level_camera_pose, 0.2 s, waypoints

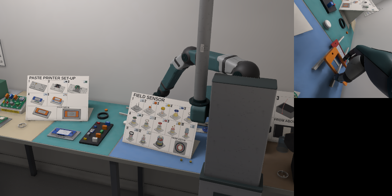R 21 973 1834, 17 92 37, -89 -2 45, 34, tips 15 13 124, 15 80 125, 6 44 69. Base. Camera 1835, 0 43 90, 100 1 0
R505743708517592537411498545034t500500500i500500500m500500500 B500500500

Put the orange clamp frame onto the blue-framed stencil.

R505730708517592536411499545019t501523496i502477496m500500498
